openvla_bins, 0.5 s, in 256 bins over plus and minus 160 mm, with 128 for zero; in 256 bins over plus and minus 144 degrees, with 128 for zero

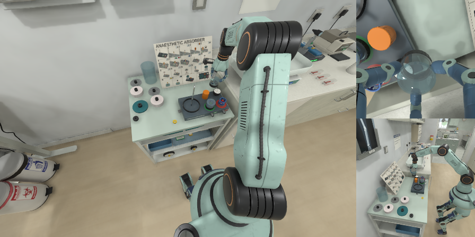R 244 -255 778, 0 51 86, 64 -66 39, 49, tips 0 -31 145, 29 18 146, -28 17 146. Base. Head -20 59. Camera 681, 0 -52 -86

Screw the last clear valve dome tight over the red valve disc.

162 197 86 128 112 102 62 128 128 128 128 128 128 128 128 128 128 128 128 128 128
